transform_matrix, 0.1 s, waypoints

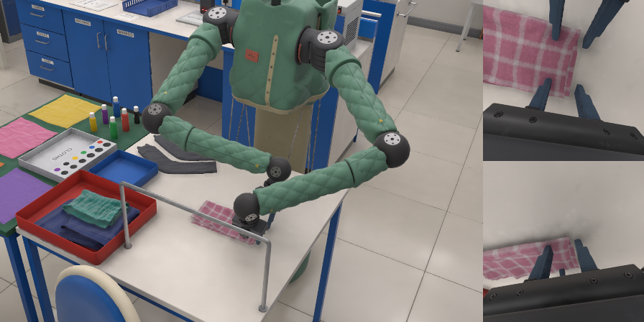R 634 277 19, 36 -6 -93, 1 100 -6, 40. L 721 281 19, -36 -6 -93, 0 100 -7, 43. Base. Camera 1940 863 1242, -74 -38 -56, -48 87 4
right matrix: -0.933 0.011 0.360 0.634 -0.013 0.998 -0.063 0.277 -0.360 -0.063 -0.931 0.019; gripper: 0.040
left matrix: -0.933 -0.005 -0.360 0.721 0.020 0.998 -0.064 0.281 0.359 -0.067 -0.931 0.019; gripper: 0.043
base: 0.000 0.000 0.000

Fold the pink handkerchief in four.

right matrix: -0.933 0.011 0.360 0.635 -0.013 0.998 -0.063 0.277 -0.360 -0.063 -0.931 0.014
left matrix: -0.933 -0.005 -0.359 0.721 0.019 0.998 -0.064 0.281 0.359 -0.067 -0.931 0.016
